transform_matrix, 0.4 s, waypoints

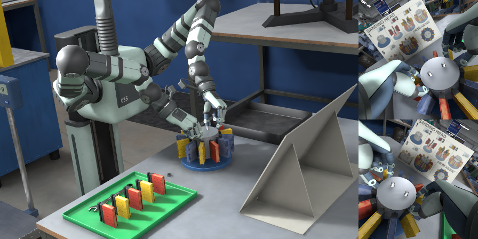R 455 -63 105, 3 37 -93, 100 -4 2, 14, tips 11 22 104, 12 59 105, 5 36 63, -8 28 56. L 457 31 106, 0 -36 -93, -100 3 -1, 15, tips 12 -20 105, 12 -58 105, 5 -37 62, -8 -28 56. Base. Camera 1416 -1276 784, -60 71 -37, 79 61 -9
right matrix: 0.030 0.999 0.030 0.455 0.928 -0.039 0.371 -0.063 0.372 0.017 -0.928 0.105; gripper: 0.014; thumb: 0.011 0.022 0.104; index: 0.012 0.059 0.105; middle: 0.005 0.036 0.063; ring: -0.008 0.028 0.056
left matrix: -0.029 -1.000 -0.005 0.457 -0.933 0.028 -0.359 0.031 0.359 -0.006 -0.933 0.106; gripper: 0.015; thumb: 0.012 -0.020 0.105; index: 0.012 -0.058 0.105; middle: 0.005 -0.037 0.062; ring: -0.008 -0.028 0.056
base: 0.000 0.000 0.000

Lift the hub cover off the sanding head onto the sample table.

right matrix: 0.024 0.999 0.027 0.455 0.925 -0.032 0.378 -0.058 0.379 0.016 -0.925 0.108; gripper: 0.013; thumb: 0.014 0.021 0.104; index: 0.013 0.057 0.105
left matrix: -0.035 -0.999 -0.009 0.457 -0.930 0.036 -0.366 0.026 0.366 -0.004 -0.931 0.110; gripper: 0.014; thumb: 0.013 -0.020 0.105; index: 0.013 -0.058 0.105
